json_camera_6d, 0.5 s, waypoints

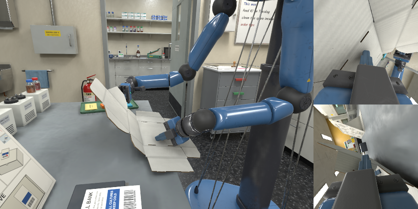R -180 -8 876, -17 52 -84, 2 85 52, 0. L 11 134 749, -64 37 68, -41 -91 11, 0. Base. Camera 1152, 2 -95 -30
{"right": {"position": [-0.180, -0.008, 0.876], "rotation": [-0.986, -0.071, 0.152, 0.019, 0.854, 0.521], "gripper": 0.000}, "left": {"position": [0.011, 0.134, 0.749], "rotation": [-0.656, 0.203, -0.727, -0.406, -0.907, 0.114], "gripper": 0.000}, "base": [0.000, 0.000, 0.000]}

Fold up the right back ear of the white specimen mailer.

{"right": {"position": [-0.058, -0.040, 0.885], "rotation": [-0.997, 0.008, -0.077, -0.034, 0.844, 0.535], "gripper": 0.000}, "left": {"position": [0.015, 0.145, 0.752], "rotation": [-0.658, 0.217, -0.721, -0.428, -0.896, 0.121], "gripper": 0.000}, "base": [0.000, 0.000, 0.000]}
